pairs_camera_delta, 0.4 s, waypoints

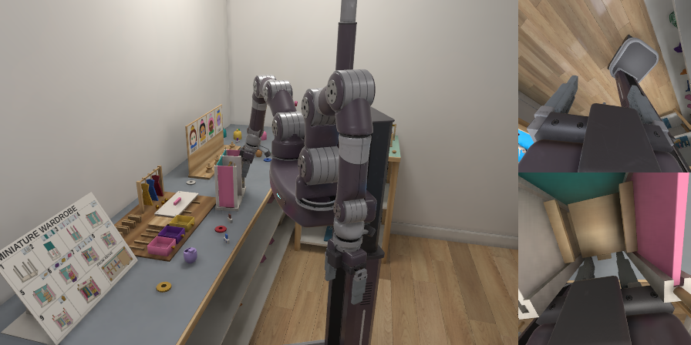R -70 0 1979, -25 88 40, 13 -38 92, 42. L 215 292 1039, 0 92 38, -48 -33 81, 94. Base. Camera 867, -1 -93 -38

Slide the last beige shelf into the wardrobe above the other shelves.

R: position x=+40 y=-6 z=-13 rotation rx=+0.0 ry=+0.1 rz=+0.1 grip=+1 | L: position x=+0 y=+0 z=+0 rotation rx=+0.1 ry=+0.3 rz=+0.3 | base forward=+0 left=+0 turn_left=+0.0
